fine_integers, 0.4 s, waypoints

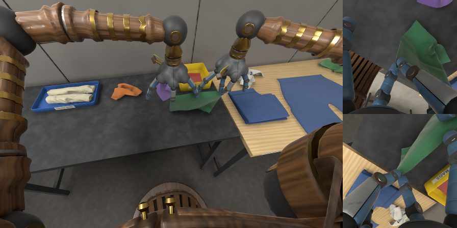R 537 -342 187, 0 1 -100, 99 -13 0, 0, tips 0 -11 182, 116 0 177, 0 7 182, -115 0 177. L 534 -95 187, 0 1 -100, 99 -14 0, 0, tips 0 5 181, 115 0 177, 0 -11 183, -115 0 177. Base. Head -10 54. Camera 108 -15 646, 58 -10 -81, -17 -99 0
53693,-34176,18657,-23619,-20656,-96,0,0,-1101,18213,11596,8,17714,31,694,18248,-11534,-8,17686,53406,-9464,18731,-23739,-20568,-111,0,0,453,18129,11550,-14,17730,3,-1127,18269,-11538,6,17724,0,0,0,-1725,9424

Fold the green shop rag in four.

50525,-34266,16073,-23588,-20643,-82,0,0,923,17022,11563,8,17729,33,-1835,16821,-11550,-8,17654,50309,-9423,16198,-23729,-20563,-78,0,0,-1312,17143,11544,-13,17735,24,1511,16656,-11530,5,17730,-3,-11,-4,-1721,9423
